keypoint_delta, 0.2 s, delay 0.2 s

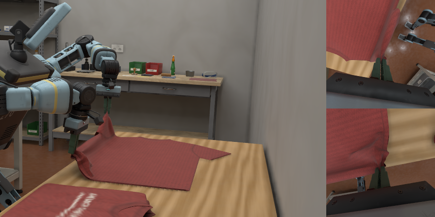R -303 402 1446, -17 99 3, -17 0 -99, 4. L -248 346 1954, -4 100 1, -100 -4 -1, 4. Base. Camera 492, 1 16 99, 100 -5 0

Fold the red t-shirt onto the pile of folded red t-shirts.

R526498496491497507489497498 L547491492493500503501501496 B500500500
